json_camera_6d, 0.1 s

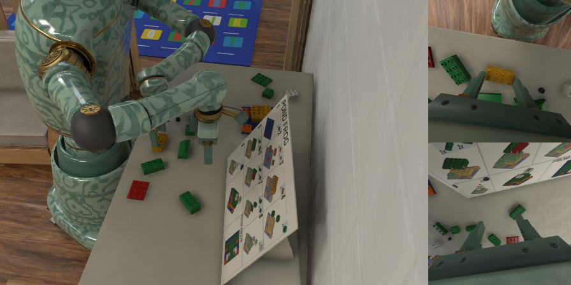R -14 18 1229, 0 70 71, -4 71 -70, 68. L -171 -21 1434, 0 70 71, 24 -69 68, 62. Base. Camera 1790, 0 -70 -71
{"right": {"position": [-0.014, 0.018, 1.229], "rotation": [0.999, 0.032, -0.031, -0.045, 0.711, -0.702], "gripper": 0.068}, "left": {"position": [-0.171, -0.021, 1.434], "rotation": [-0.971, -0.170, 0.166, 0.237, -0.691, 0.682], "gripper": 0.062}, "base": [0.000, 0.000, 0.000]}

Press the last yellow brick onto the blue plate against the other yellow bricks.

{"right": {"position": [-0.014, 0.018, 1.229], "rotation": [0.999, 0.032, -0.031, -0.045, 0.711, -0.702], "gripper": 0.068}, "left": {"position": [-0.169, -0.015, 1.440], "rotation": [-0.971, -0.171, 0.167, 0.240, -0.691, 0.682], "gripper": 0.062}, "base": [0.000, 0.000, 0.001]}
